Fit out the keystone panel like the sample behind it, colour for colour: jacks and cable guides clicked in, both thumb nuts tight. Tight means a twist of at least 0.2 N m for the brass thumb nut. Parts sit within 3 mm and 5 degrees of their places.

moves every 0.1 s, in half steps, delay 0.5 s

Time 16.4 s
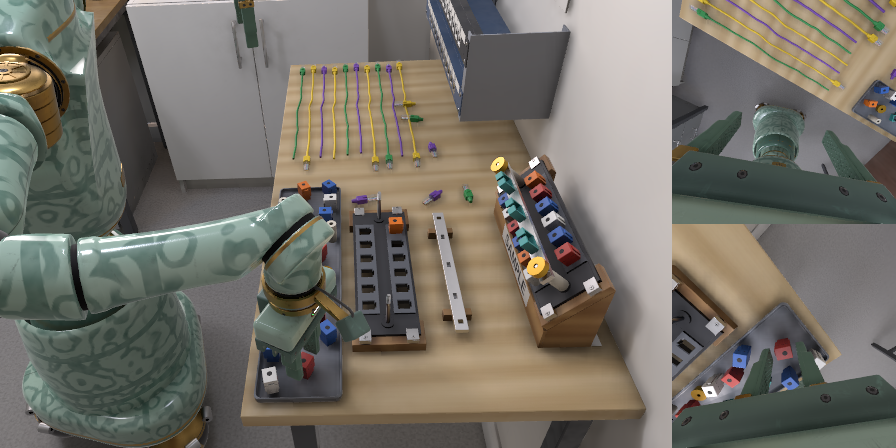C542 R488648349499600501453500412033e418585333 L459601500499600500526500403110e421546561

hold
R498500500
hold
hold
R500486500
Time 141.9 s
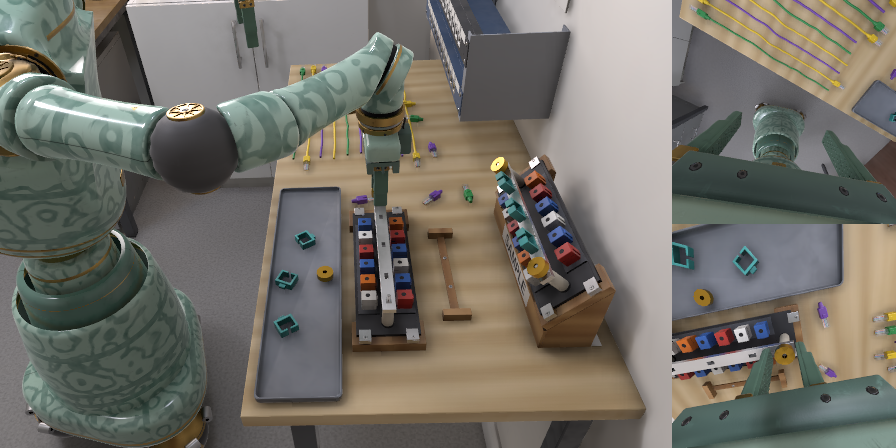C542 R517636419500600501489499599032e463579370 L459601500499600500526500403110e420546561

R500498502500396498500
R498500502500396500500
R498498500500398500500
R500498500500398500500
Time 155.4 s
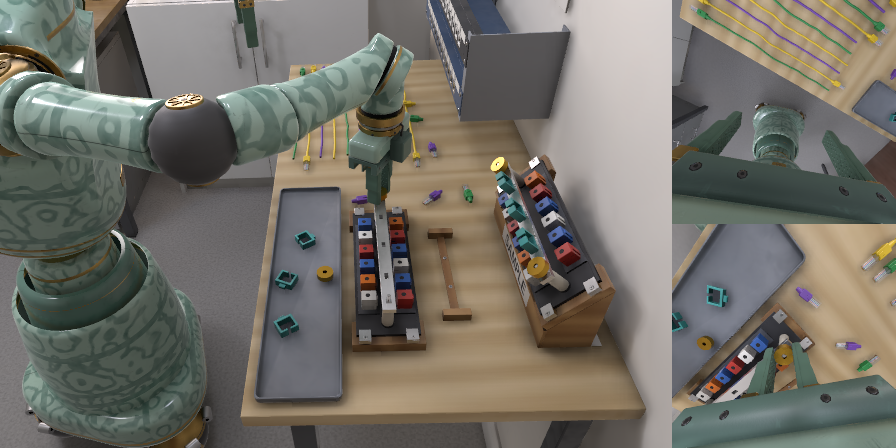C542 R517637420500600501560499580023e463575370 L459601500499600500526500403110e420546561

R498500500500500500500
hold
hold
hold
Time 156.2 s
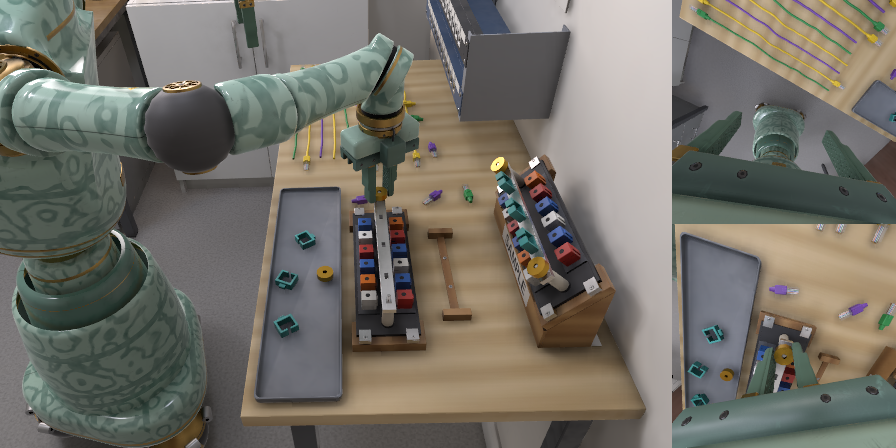C542 R517637420500600501588499547023e463572371 L459601500499600500526500403110e421546561

R500498502500498500500
R498498500498480500500
R498498498498456500500
R500498498500430500500
R500498498500408500500
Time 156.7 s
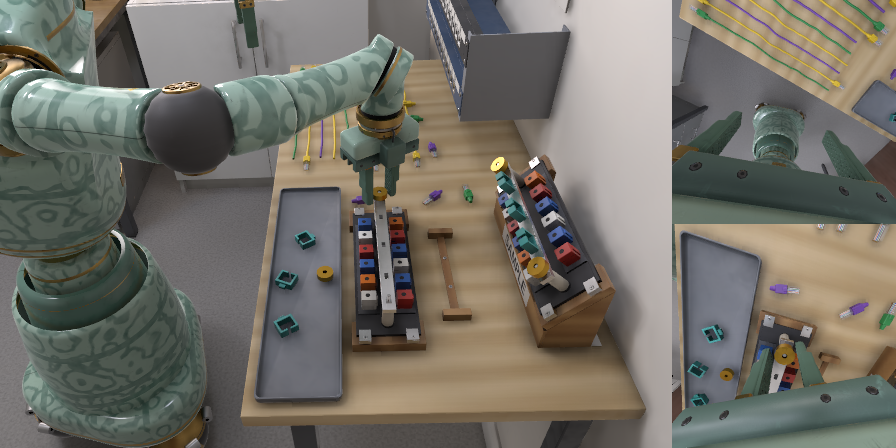C542 R517637419500600501588499547032e463573371 L459601500499600500525500403110e421546561

R498500500500398500500
R498500500500396500500
R500498500500396500500
R500498500500396500500
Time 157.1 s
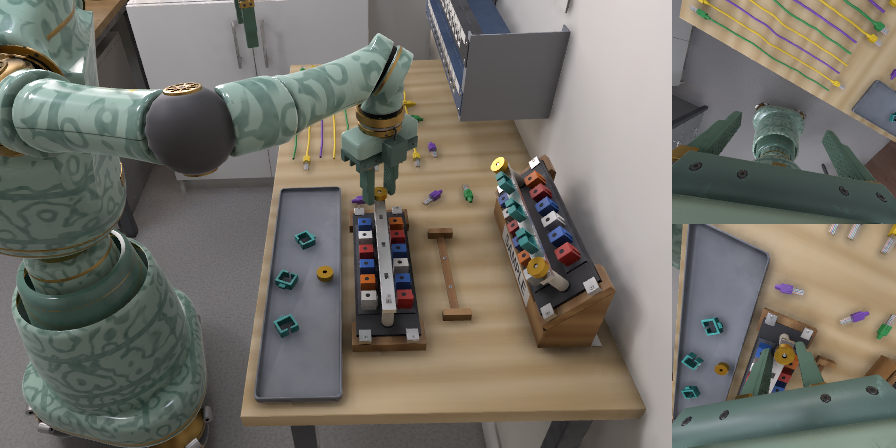C542 R517637419500600500579499561032e463573371 L459601500499600500526500403110e421546561

R498500500500396500500
R498500500500398500500
R498498500500396500500
R500498500500396500500
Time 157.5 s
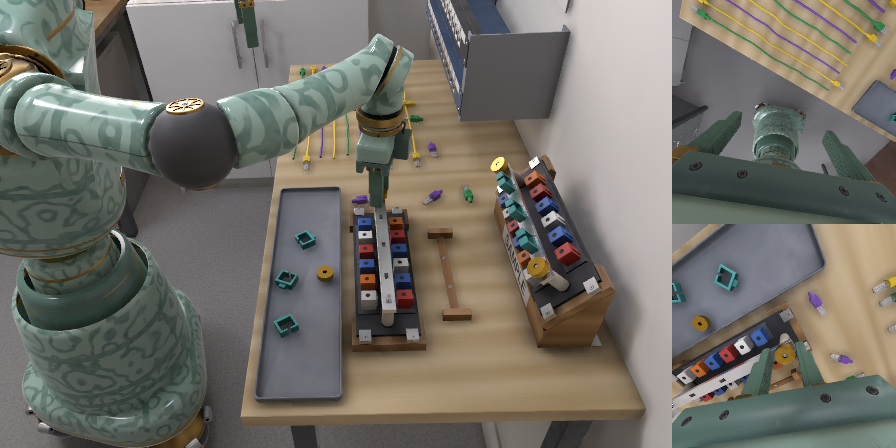C542 R517637419500600501519499598032e463578370 L459601500499600500526500403110e420546561

R500500502500396500500e502510502
R498500502500396500500
R498498500500396500500
R498498500500396500500
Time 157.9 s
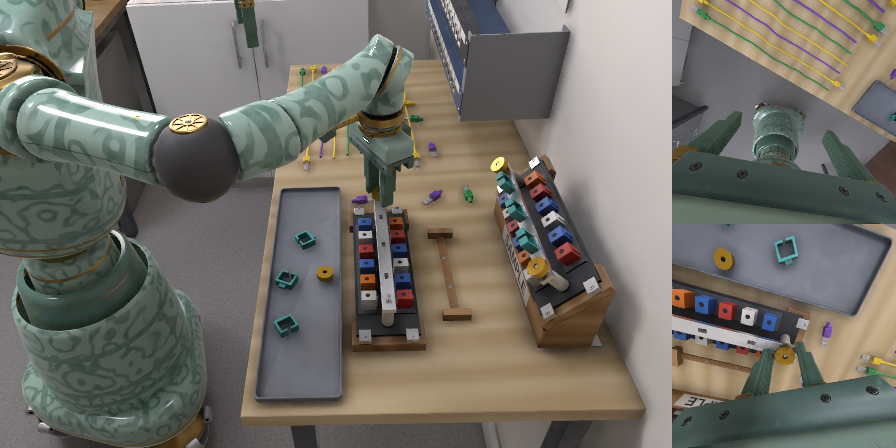C542 R517637419500600501446500584032e463582369 L459601500499600500526500403110e420546561

R500498500500398500500
R500498502500396498500
R498500500500396498500
R498500500500396500500
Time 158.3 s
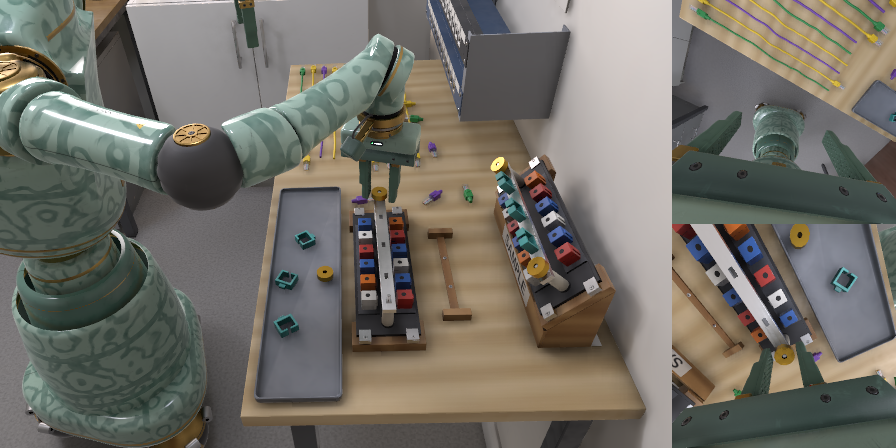C542 R517637419500600501402500522032e463585370 L459601500499600500526500403110e421546561

R500498500500396500500
R500498502500396500500
R498500500500396500500
R498500500500396500500
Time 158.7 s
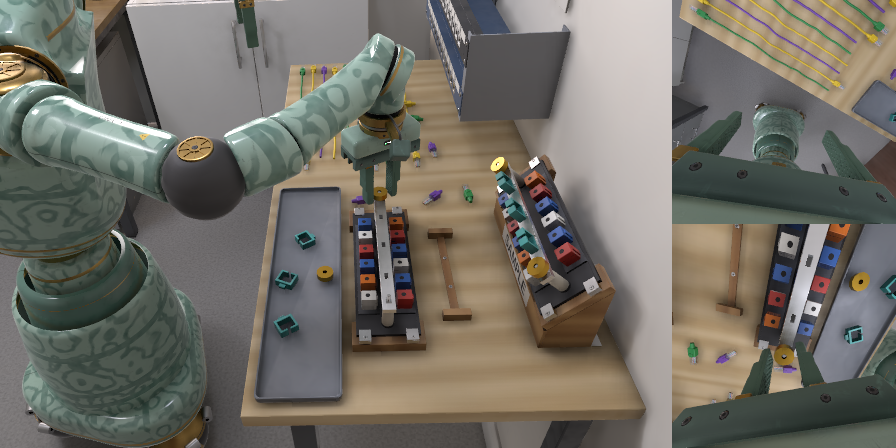C542 R517636419500600501415501447032e463589370 L459601500499600500526500403110e421546561

R500498500500396498500
R500498500500398498500
R498500502500398500500
R498500502500398500500
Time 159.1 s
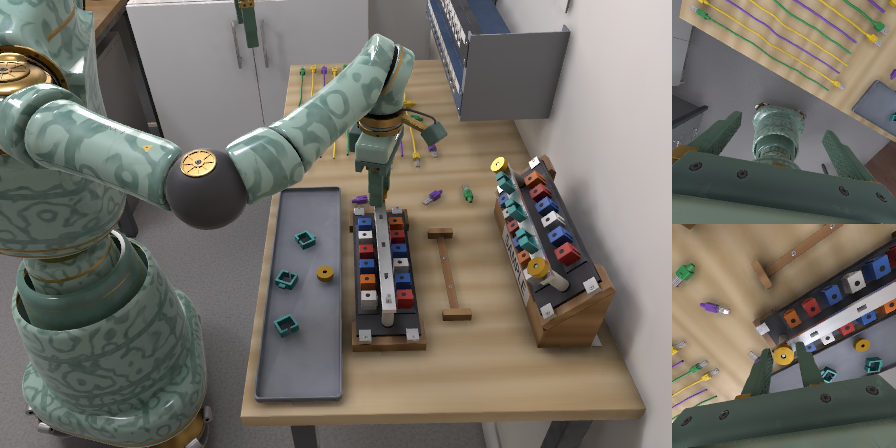C542 R517637419500600501476501403032e464593371 L459601500499600500526500403110e421546561

R498498500500408500500
R498498500500424500468
R500498500500452500500
hold
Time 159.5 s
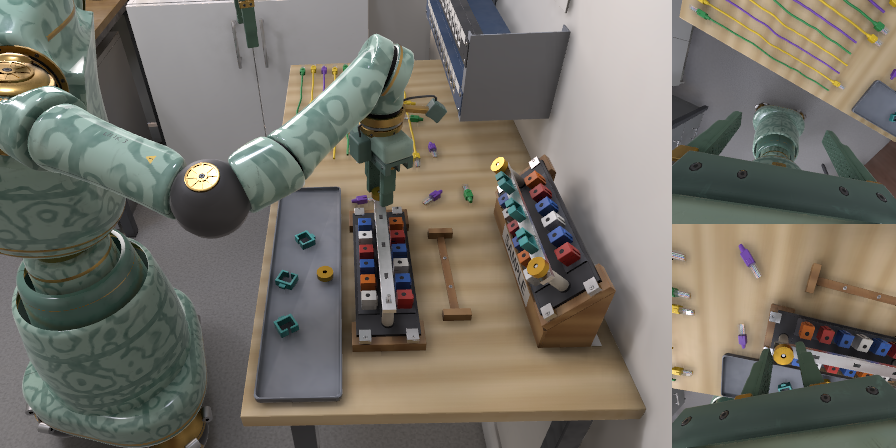C542 R517637419501600501551501414032e463597372 L459601500499600500526500403110e421546561

hold
hold
R500500500500520500500
R500500500500544500500
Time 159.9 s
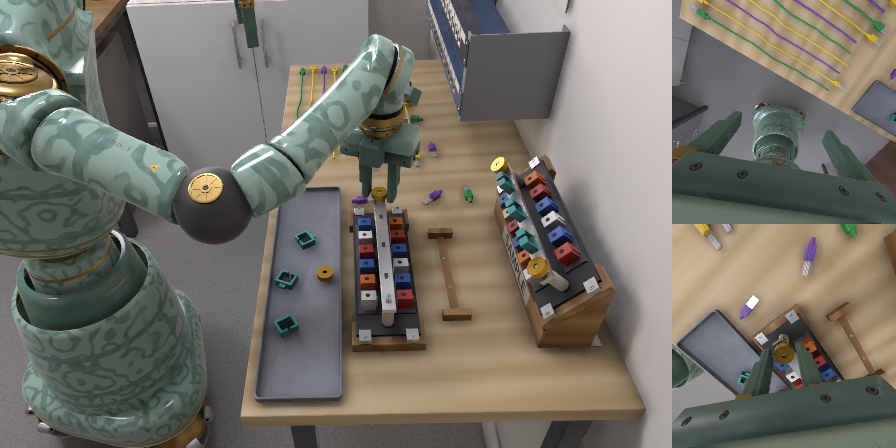C542 R517637419500600501593500464024e463601373 L459601500499600500526500403110e421546561

R500500500500570500500
R498500500500590500500
R498500500500600500500
R500500500500604500500
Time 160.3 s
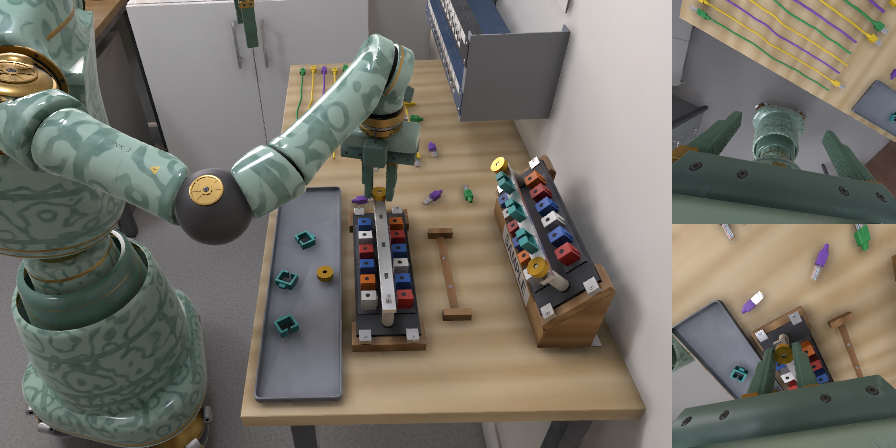C542 R517637419500600501596500472023e463601374 L459601500499600500526500403110e421546561

R500500500500604500500
R500500500500604500500
R500500500500604500500
R500500500500604500500
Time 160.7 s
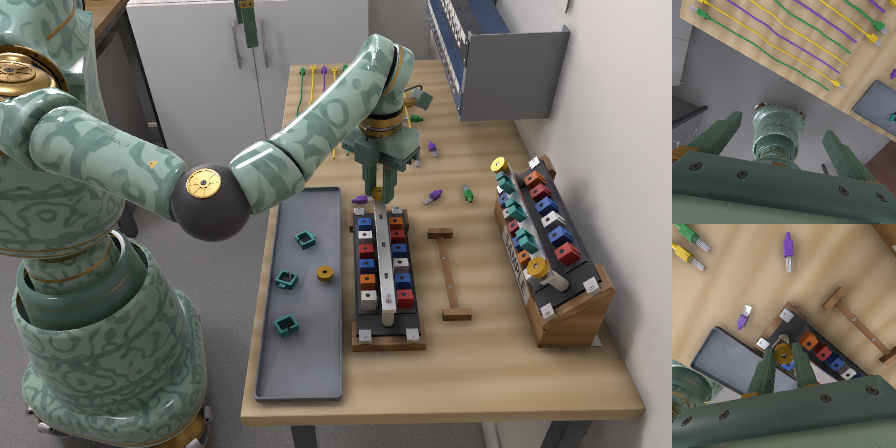C542 R517637419500600501572500431023e463598372 L459601500499600500526500403110e421546561

R500500500500604500500
R498500498500604500500
R498500498500604500500
R498500498500604500500
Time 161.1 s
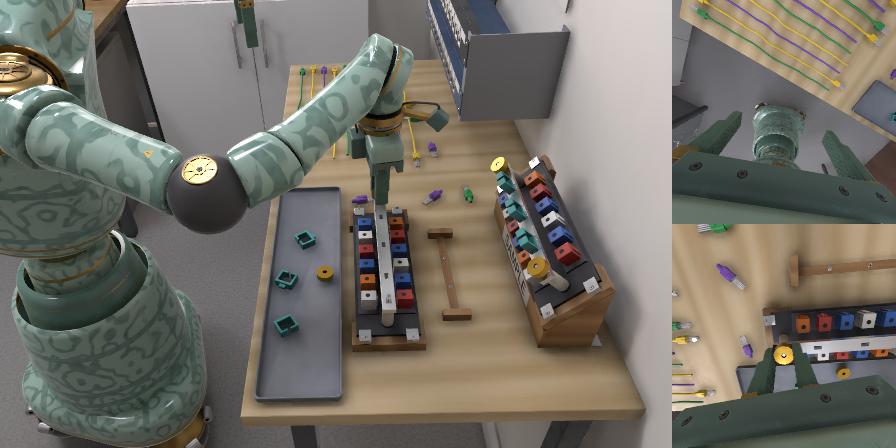C542 R517637419501600501503501400023e463594371 L459601500499600500526500403110e421546561

R498500498500604500500
R498500498500604500500
R498500498500604500500
R498500498500604500500
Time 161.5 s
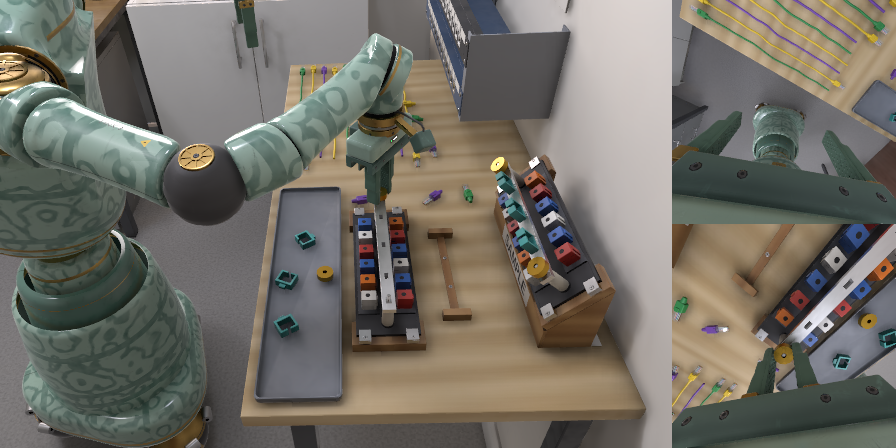C542 R517637419501600501432501426023e463590370 L459601500499600500526500403110e420546561

R498500498500604500500
R498500498500604500500
R498500498500604500500
R498500498500604500500
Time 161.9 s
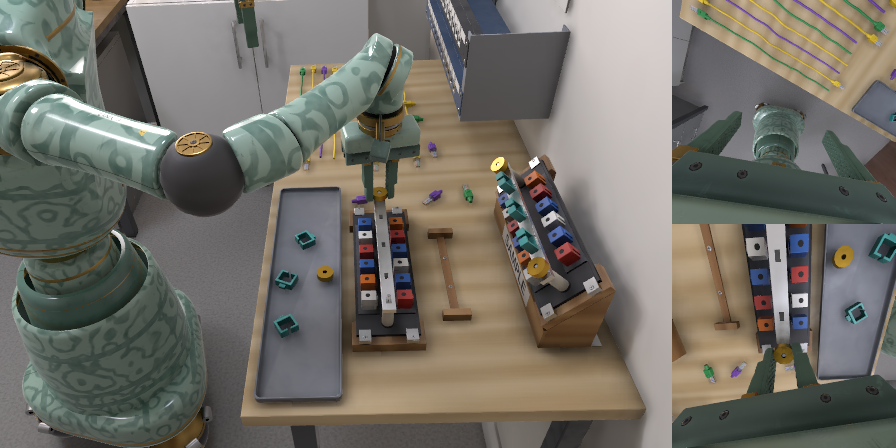C542 R517637419501600501400501495023e463586370 L459601500499600500526500403110e421546561

R498498500500474500500
hold
hold
hold
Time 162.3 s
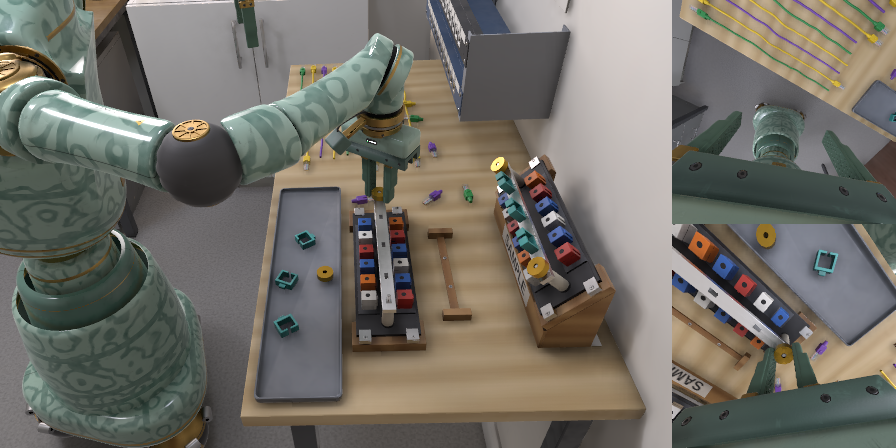C542 R517637419500600501424500565023e463583370 L459601500499600500526500403110e421546561

hold
R500498500500502500500
R500498500500508500500
hold
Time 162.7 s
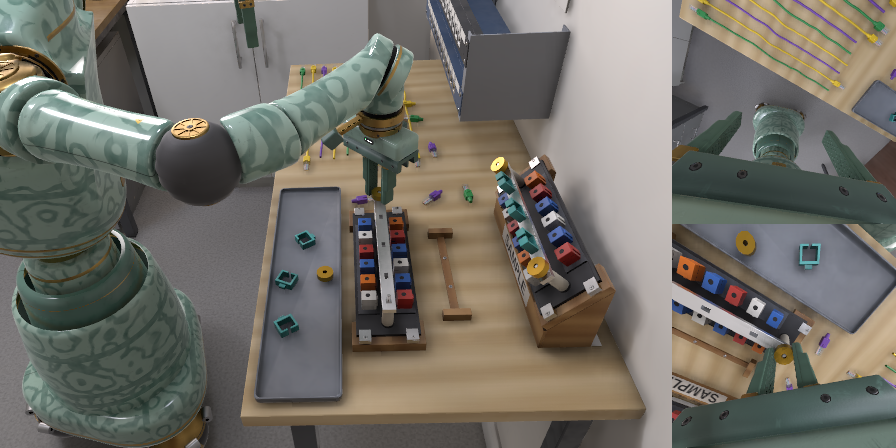C542 R517637419500600501430500572023e463583370 L459601500499600500525500403110e421546561

hold
hold
R500498500500502500510
R500498500500502500509
hold
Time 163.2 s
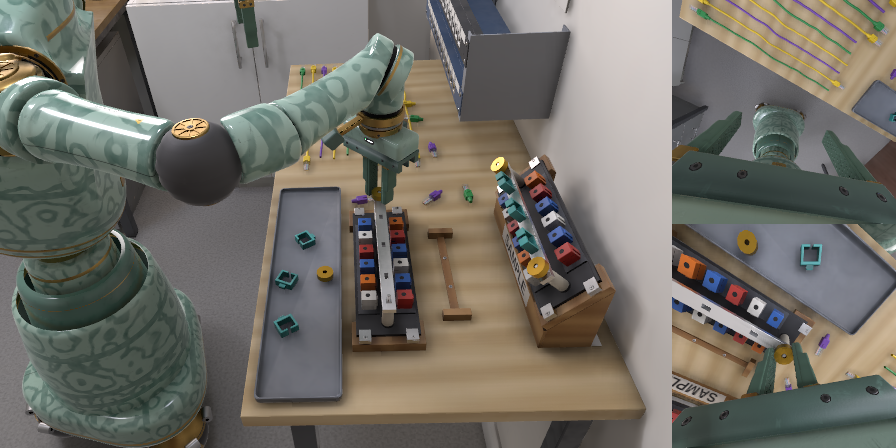C542 R517637419500600501431500573023e463583370 L459601500499600500526500403110e421546561

R498500500
hold
R498498500
R498492500
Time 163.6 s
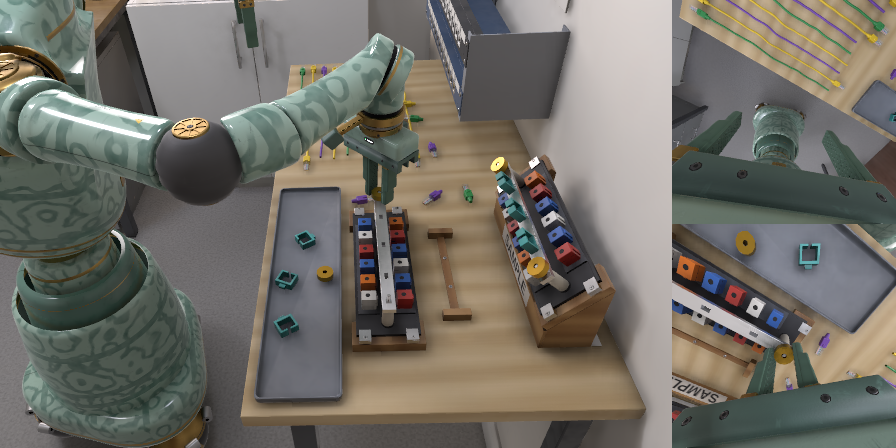C542 R517636419500600501432500573034e463583370 L459601500499600500526500403110e420546561

R498484500
R496478497500492498500
R491472491500478500500
R483476479500456500500
R473488467500428500500
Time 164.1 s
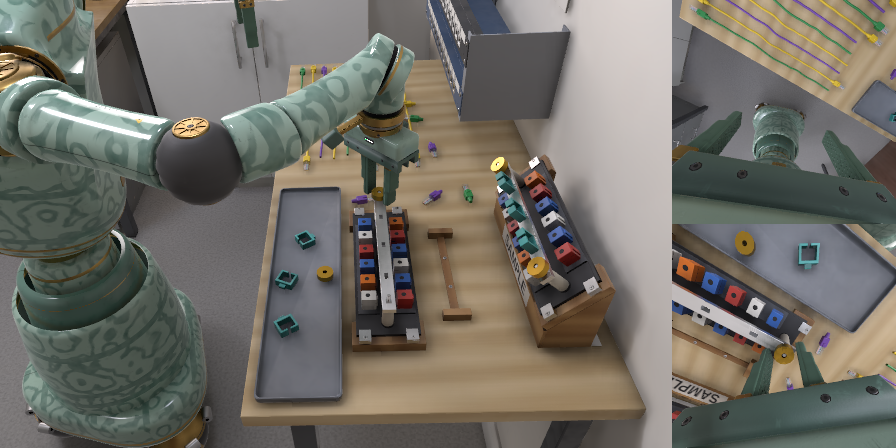C542 R517636419500600501432500574032e463583370 L459601500499600500526500403110e421546561

R466498460500410502500
R464498456498404502500
R464502456498402502503
R464506456500402500500
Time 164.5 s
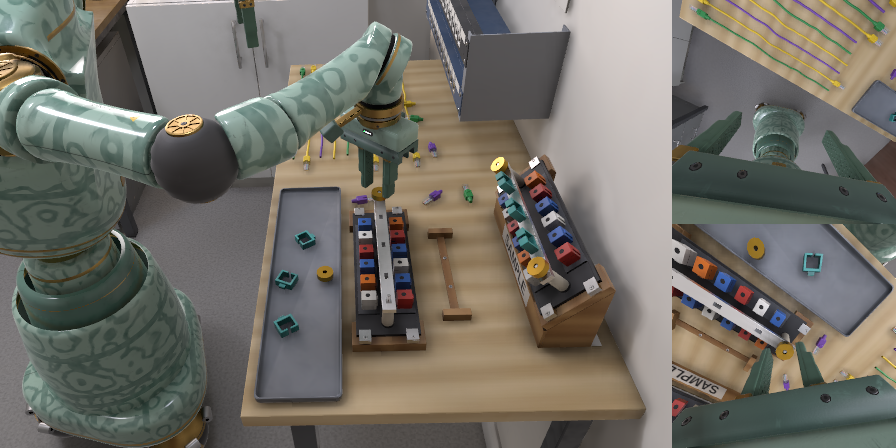C542 R516631418500600501424500565032e463581369 L459601500499600500526500403110e421546561

R464514456500402500500
R464526456500402502500
R464538458500400502500
R466546456500400500500
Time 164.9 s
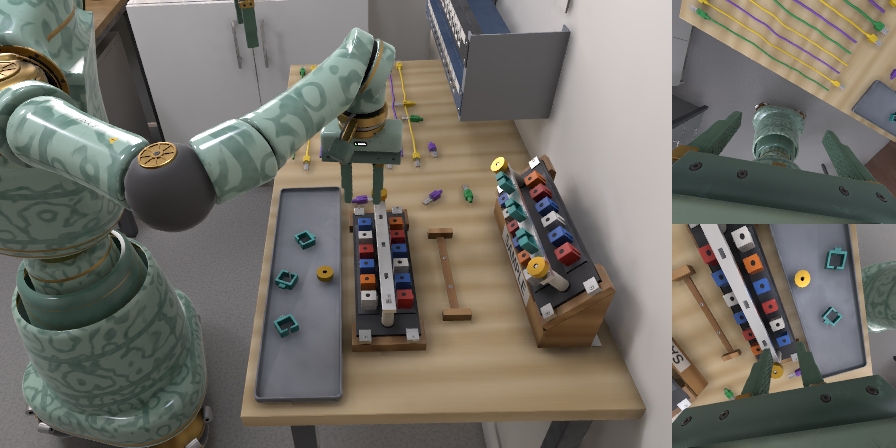C542 R509631409500600500400500505035e457584360 L459601500499600500526500403110e421546561

R468546460500410500500
R473540467500426500500
R481530477500448500500
R490516488500474500500
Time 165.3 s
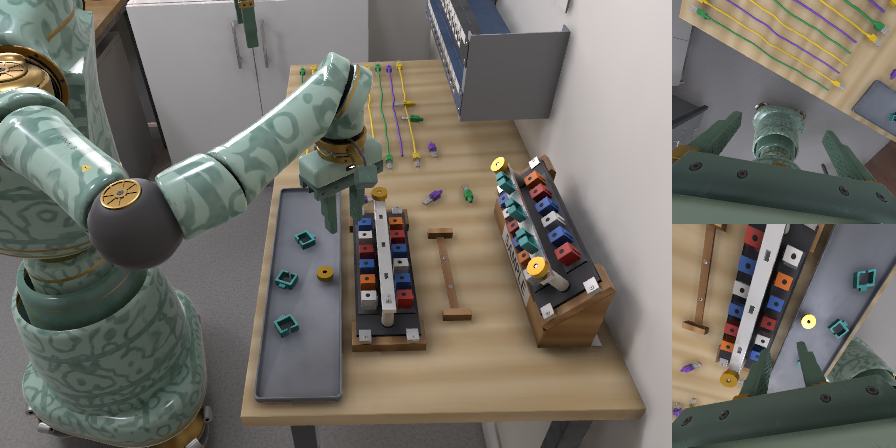C542 R501635400500600500422500437035e450588352 L459601500499600500526500403110e421546561

R496506497
hold
hold
hold
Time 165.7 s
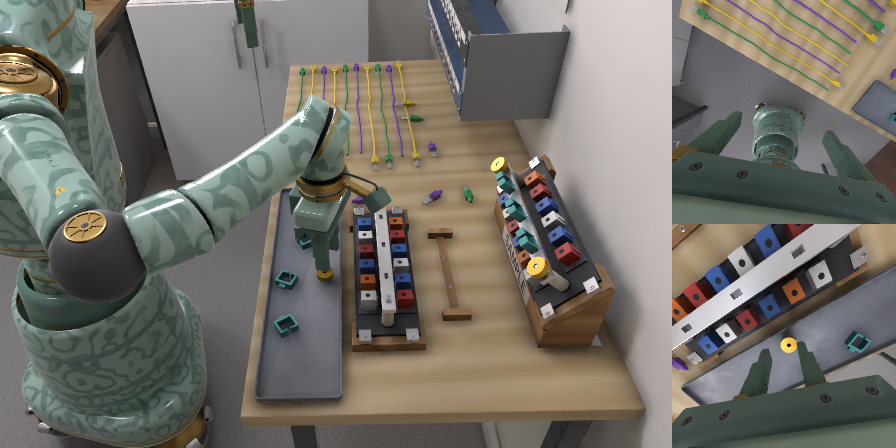C542 R495645392501600500473500404035e441592345 L459601500499600500526500403110e421546561

R498504500502502500500
R498510500502504502500
R500520500
R500526500
R498522500e500498500
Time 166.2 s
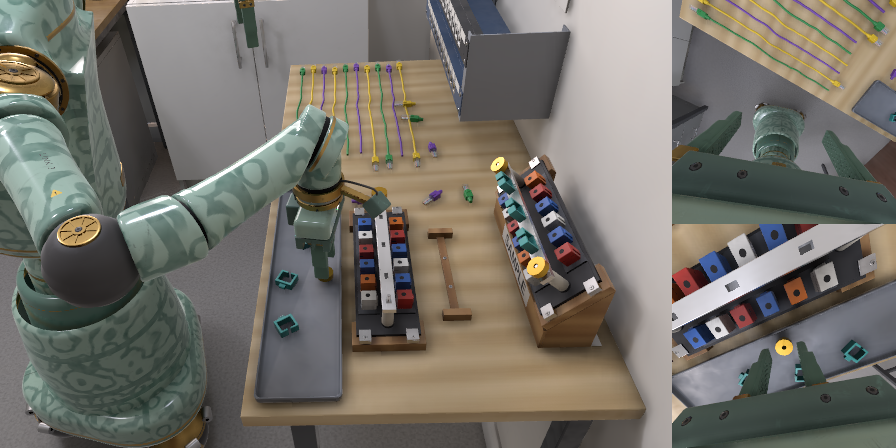C542 R494646391501600500479500402035e439592344 L459601500499600500526500403110e421546561

R498514502
hold
hold
hold
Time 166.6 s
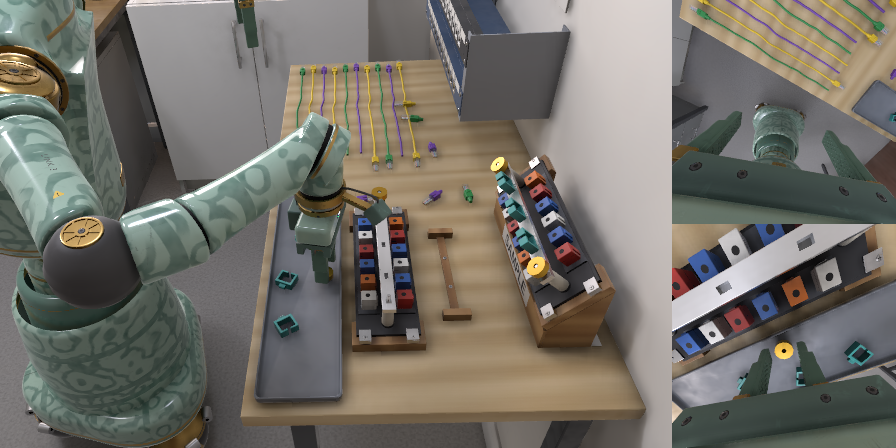C542 R495650391500600501477500403035e440593344 L459601500499600500526500403110e421546561

R500498500500500500465
hold
R498500500
R498500500
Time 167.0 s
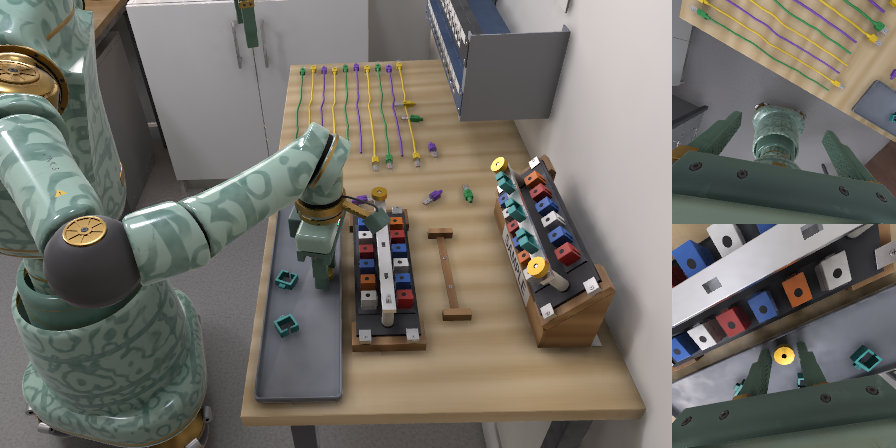C542 R494652391500600501478501403035e440593344 L459601500499600500526500403110e420546561

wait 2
R500488500
R503470496500498500500
R518440478500492498500
R535416457500484500500
